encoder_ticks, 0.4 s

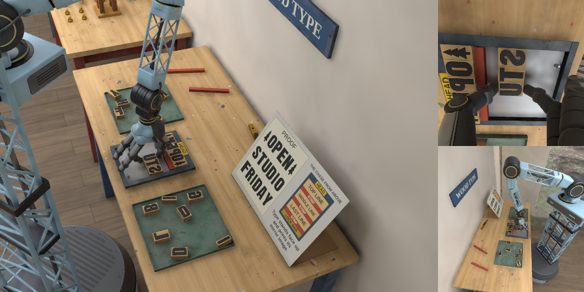R joints 31 72 -10 127 -30 -20 -149, 333 -259 896, -2 2 -100, -80 60 3, 48, tips 0 -37 176, 30 114 166, 0 34 178, -30 116 164. Torso joints 862. Base. Camera -603 -1003 2139, 64 31 -71, 49 -87 5
2406,2866,1929,3496,1701,1821,352,48,0,-37,176,30,114,166,0,34,178,-30,116,164,862,0,0,2048

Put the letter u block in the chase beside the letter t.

2410,2844,1929,3512,1696,1827,356,52,0,-40,176,30,115,166,0,36,178,-30,116,164,862,0,0,2048
